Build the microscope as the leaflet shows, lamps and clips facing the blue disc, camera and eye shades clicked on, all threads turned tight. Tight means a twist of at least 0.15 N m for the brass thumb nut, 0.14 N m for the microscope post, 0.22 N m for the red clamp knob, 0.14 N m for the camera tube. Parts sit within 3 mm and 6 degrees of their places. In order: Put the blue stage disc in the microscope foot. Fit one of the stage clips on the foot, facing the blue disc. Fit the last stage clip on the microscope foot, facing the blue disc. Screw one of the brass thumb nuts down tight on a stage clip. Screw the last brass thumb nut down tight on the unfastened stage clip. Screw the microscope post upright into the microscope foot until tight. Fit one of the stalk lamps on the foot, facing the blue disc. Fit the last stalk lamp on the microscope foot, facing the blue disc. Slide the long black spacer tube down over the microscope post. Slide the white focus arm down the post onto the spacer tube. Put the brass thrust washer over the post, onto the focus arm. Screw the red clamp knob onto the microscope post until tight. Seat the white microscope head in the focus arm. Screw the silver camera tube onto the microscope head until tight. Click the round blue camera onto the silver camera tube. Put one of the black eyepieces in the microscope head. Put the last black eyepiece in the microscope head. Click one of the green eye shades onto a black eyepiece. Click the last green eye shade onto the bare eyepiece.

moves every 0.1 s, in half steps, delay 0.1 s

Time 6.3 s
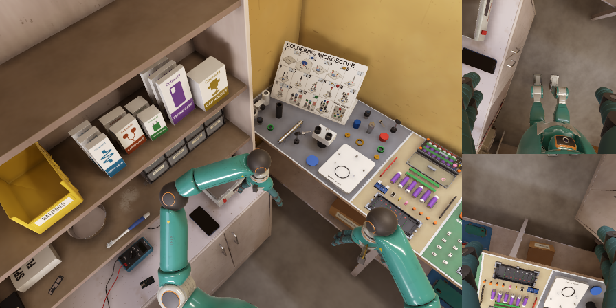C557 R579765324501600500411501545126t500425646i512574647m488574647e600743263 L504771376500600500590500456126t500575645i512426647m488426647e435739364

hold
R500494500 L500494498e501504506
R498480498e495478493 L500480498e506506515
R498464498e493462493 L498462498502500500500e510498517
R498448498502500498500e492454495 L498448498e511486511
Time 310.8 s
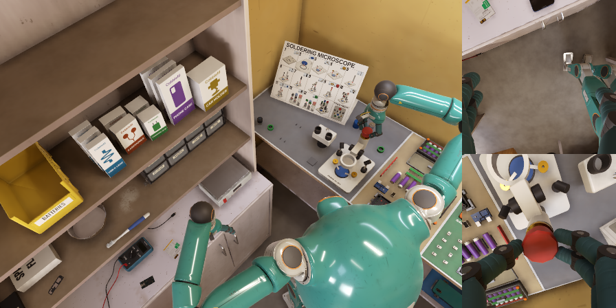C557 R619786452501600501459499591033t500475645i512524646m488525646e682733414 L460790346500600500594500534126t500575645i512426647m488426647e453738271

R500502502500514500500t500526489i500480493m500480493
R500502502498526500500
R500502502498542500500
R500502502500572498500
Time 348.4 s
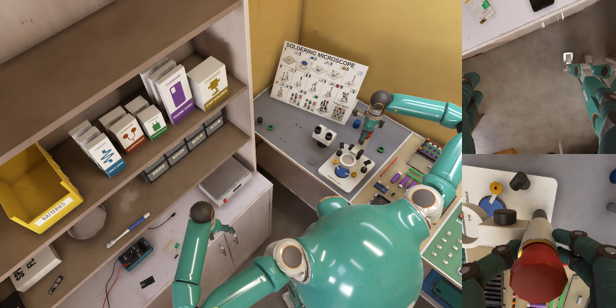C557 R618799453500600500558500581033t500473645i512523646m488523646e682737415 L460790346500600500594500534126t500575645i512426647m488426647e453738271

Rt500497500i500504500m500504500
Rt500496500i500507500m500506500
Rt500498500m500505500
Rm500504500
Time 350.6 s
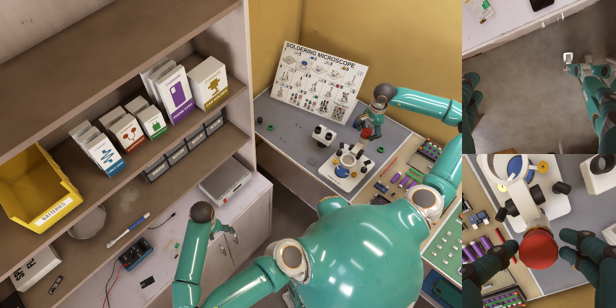C557 R618789453500600500455500589046t500468645i512531647m488531646e682735414 L460790346500600500594500534126t500575645i512426647m488426647e453738271

hold
R500500500
hold
R500496500500502500500t500505500i500495500m500496500
R502486500500504500500
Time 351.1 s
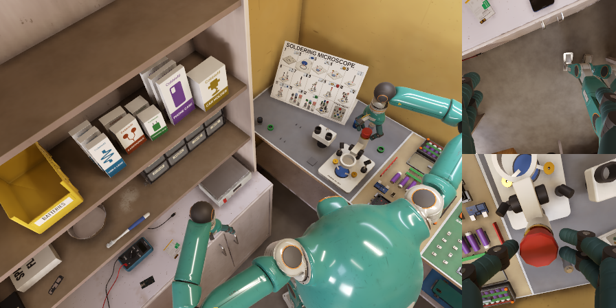C557 R618789453500600500448500585046t500468645i512531647m488531646e682735414 L460790346500600500594500534126t500575645i512426647m488426647e453738271

R502484500500506500500t500505500i500495500m500496500
R500492500500510500500t500499500i500495500m500496500
R500498500500518500500t500499500i500495500m500496500
R500500500500528500500i500501500m500496500
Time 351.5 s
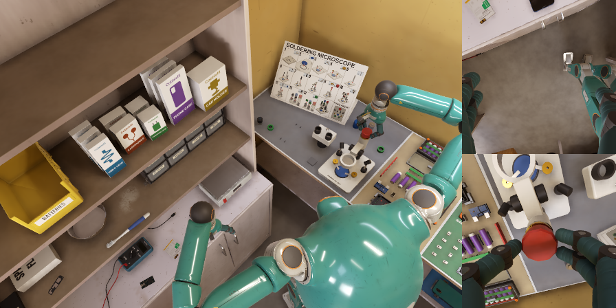C557 R619786453500600500452500588037t500472645i512526647m488526646e682734414 L460790346500600500594500534126t500575645i512426647m488426647e453738271

R500500500498552498500i500501500m500496500
R500500500498582498500t500510498i500492498m500494499e498488498
R500500500498602500500t500518495i500484496m500488497
R500500500500606500500i500487496m500489496
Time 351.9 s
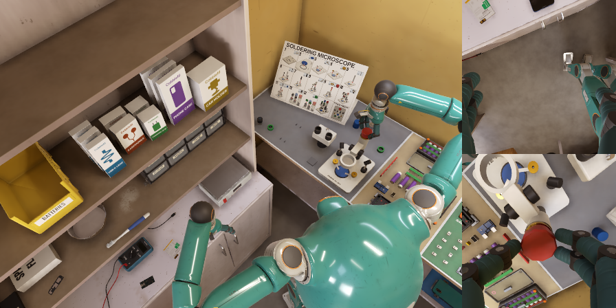C557 R619786453500600500490500599036t500472645i512525647m488524647e681733414 L460790346500600500594500534126t500575645i512426647m488426647e453738271

R500500500500608500500t500518494i500486496m500487496
R498500500498610500500
R498500500498610500500m500487496
R500498500498610498500e496490500
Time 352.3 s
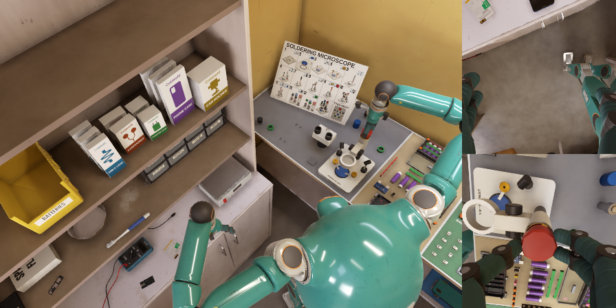C557 R619786453500600500564500577033t500473645i512524646m488523646e682733414 L460790346500600500594500534126t500575645i512426647m488426647e453738271

R500498502498610498500
R498500502500610500500
R500498502500608500500
R500498502498608500500t500520493i500484495m500485495
